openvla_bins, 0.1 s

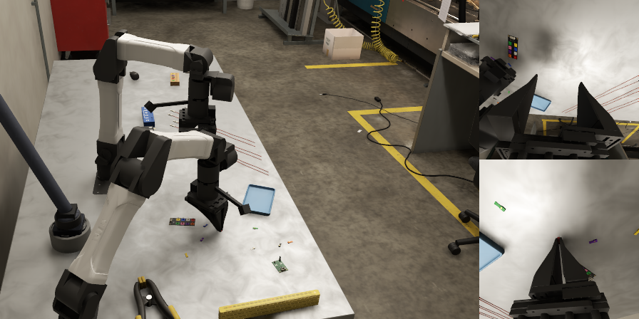R -53 184 1320, -5 84 53, -57 41 -71, 4. L -168 -50 1393, -9 87 49, -10 -50 86, 75. Camera 865, 5 -85 -53

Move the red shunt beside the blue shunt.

129 127 130 129 129 127 66 128 128 128 128 128 128 255
